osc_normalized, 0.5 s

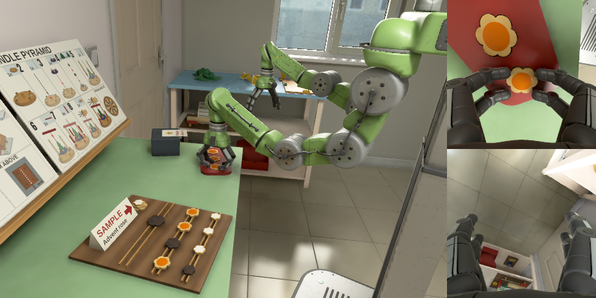R 594 -330 129, 0 0 -100, 60 80 0, 126, tips 18 -74 147, 18 74 147, -18 74 147, -18 -74 147. L 566 137 12, -1 0 -100, -99 -15 1, 32, tips 18 26 130, 18 -22 130, -18 -23 131, -18 24 131. Base. Camera 25 1065 566, 44 -80 -41, -86 -50 5

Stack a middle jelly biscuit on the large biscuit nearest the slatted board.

[0.000, 0.000, 0.000, 0.000, 0.000, 0.000, -1.00, 0.000, 0.000, 0.000, 0.000, 0.000, 0.000, 0.000, 0.000, 0.000, 0.000, 0.000, 0.000, -0.126, 0.376, 0.162, 0.002, -0.002, 0.151, 0.30, 0.000, 0.021, 0.000, 0.000, -0.036, 0.000, 0.000, -0.029, 0.000, 0.000, 0.029, 0.000, 0.000, 0.000, 0.000]
